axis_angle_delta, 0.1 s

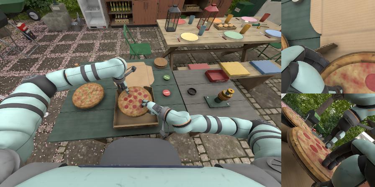R 329 -26 89, 34 37 -87, 58 64 50, 33, tips 13 14 105, 18 57 104, 3 62 105. L 440 94 89, -34 -38 -86, -58 -64 51, 28, tips 13 -19 104, 18 -61 106, 4 -60 105. Base. Camera 107 1 568, 56 0 -83, 0 -100 0

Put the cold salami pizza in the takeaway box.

right position: -0.2 0.4 -1.6; rotation: -0.04 0.12 0.99 0.7; gripper: 1.8; thumb: 0.1 0.8 -0.1; index: 0.0 -0.1 0.0; middle: 0.0 0.0 0.0
left position: -0.3 0.7 -1.6; rotation: 0.74 -0.30 0.60 0.4; gripper: 1.4; thumb: 0.0 -0.3 -0.1; index: -0.1 0.6 -0.1; middle: 0.0 0.0 0.0
base: 0.0 0.0 0.0
